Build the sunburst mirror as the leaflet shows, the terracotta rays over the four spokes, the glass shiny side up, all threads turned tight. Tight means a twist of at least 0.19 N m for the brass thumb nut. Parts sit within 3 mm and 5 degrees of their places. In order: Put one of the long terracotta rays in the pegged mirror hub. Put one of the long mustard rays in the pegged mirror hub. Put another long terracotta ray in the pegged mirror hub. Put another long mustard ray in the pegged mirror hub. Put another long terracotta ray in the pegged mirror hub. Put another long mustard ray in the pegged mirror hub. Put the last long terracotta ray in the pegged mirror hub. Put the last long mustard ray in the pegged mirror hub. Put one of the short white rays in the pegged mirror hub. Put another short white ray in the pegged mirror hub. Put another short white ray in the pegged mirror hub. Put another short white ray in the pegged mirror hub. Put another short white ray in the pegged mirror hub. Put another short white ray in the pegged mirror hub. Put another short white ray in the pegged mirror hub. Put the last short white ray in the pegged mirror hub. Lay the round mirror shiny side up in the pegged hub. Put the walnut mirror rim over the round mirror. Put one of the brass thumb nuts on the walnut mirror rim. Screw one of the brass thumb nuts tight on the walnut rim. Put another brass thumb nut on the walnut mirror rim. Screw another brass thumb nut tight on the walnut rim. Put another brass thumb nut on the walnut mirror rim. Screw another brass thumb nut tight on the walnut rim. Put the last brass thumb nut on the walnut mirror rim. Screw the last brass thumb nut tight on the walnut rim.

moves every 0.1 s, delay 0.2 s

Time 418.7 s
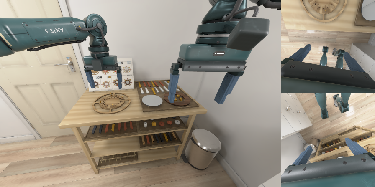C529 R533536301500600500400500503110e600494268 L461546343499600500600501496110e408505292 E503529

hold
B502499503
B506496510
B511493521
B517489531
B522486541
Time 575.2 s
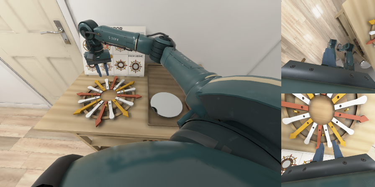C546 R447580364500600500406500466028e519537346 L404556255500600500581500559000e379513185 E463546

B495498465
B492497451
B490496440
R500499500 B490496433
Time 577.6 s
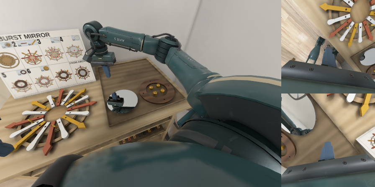C545 R457579360504600500402504518000e527536344 L423563266504600505545494589000e382503198 E463546

R512500496499534498500 L529513524504467498500
R511501496499534498500e508496502 L527513524504467499500
R511502496498534498500e509492502 L526513524504467500500
R510501495498535498500 L526513523505467501500
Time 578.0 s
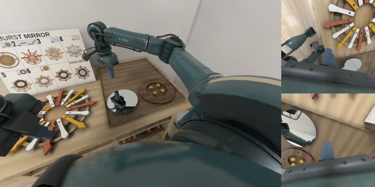C545 R462579358506600496424507564000e531536345 L437569277502599512497488599000e387496213 E463546

R510501496498535498500 L526514523505466501500e537483537
R510501496498534499500 L527514524504466501500e544485538
R510501496497534499500 L528514525504467502500e548489541
R509501496497534499500 L531514527504467503500e552493543
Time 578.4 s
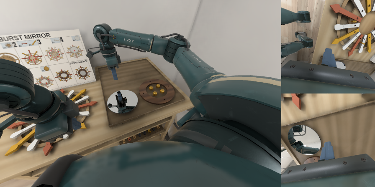C545 R467580356506599491466511594000e536536346 L449576288493598518450481585000e401488231 E463546

R508501496497534500500 L533516528503468503500e555500541
R508502496497534500500e518499500 L532516527503473503500
R508502496497534500500e518500500 L529514524502479502500
R508501497498534500500e520502499 L522511517502487501500
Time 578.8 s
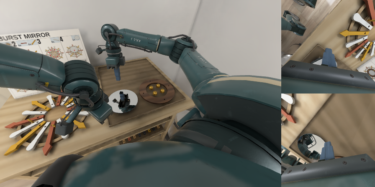C545 R471580354499599485517515597000e543537346 L463582300481597517418475551000e424485249 E463546

R509502497498534501500e521502498 L515508511501494500500e511512514
R509501497497534501500 L508504506e499512509
R508502498497534501500 L504502503e496508505
R508503498498534502500 Le497504503
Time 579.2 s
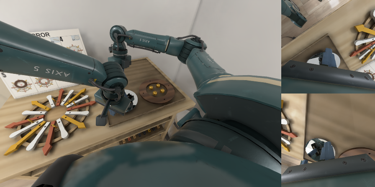C545 R474581352490598484563518575000e551537346 L472586306477596515411473535000e437490259 E463546

R509502498499534502500e523505495
R510503498499534502500 L500500500
R511504498498534502500
R512503498499534503500
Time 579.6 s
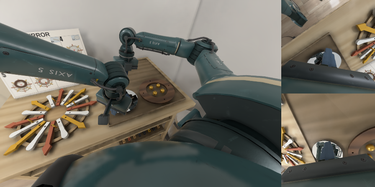C545 R478582351480597489592522534000e561538344 L472586307477596515411473536000e435492260 E463546

R512504498499534503500
R512505497499530502500 L500500500
R512506497499525501500
R512506497500517501500
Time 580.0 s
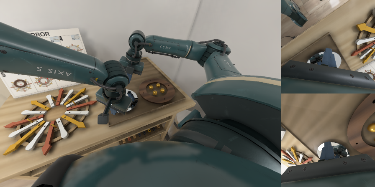C546 R486584349473596500595527485000e574540340 L475587305477596515410473535000e439493258 E463546

R511506498500509501500
R508504498500503500500
R505503498
hold
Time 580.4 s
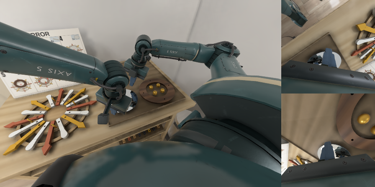C546 R491587348472596506589528464000e581541337 L475587305477596515410473535000e439493258 E463546

hold
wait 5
R496502501 L496501501
R492505501 L492502503
R491510501 L491506504
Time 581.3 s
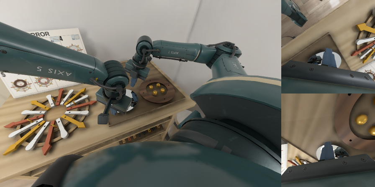C546 R492587347473596506589528465000e582541336 L475587305477596515410473535000e439493258 E463546

R493513502 L492509503
R496512501 L495509502
R499509500 L498507501e497506506
R500506499 L501506501500500501500e495509507
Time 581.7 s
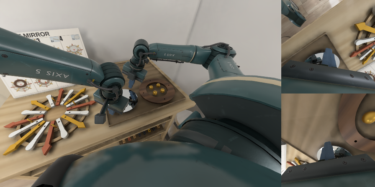C546 R489591348473596506590527465000e579543338 L472589306477596515410473535000e437494258 E463546

R499504498 L501505502e496509505
R499503497 L501503503
R499501497 L501500503
R498500496 L502499504
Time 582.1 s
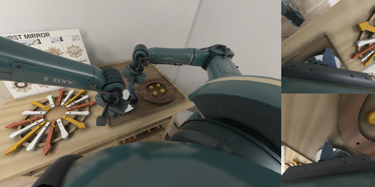C545 R485594349473596506589527464000e575543339 L469592309476596515411472536000e432497263 E463546

R497500494 L503499506
R497500492 L503499507
R497500491 L504499508
R496500491
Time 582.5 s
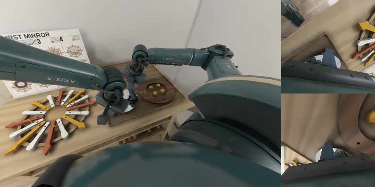C545 R485593349473596507589528464000e575542339 L469592309475596514411472536000e432498263 E463546

hold
hold
R496497491 L504496508
R496491491 L504490508
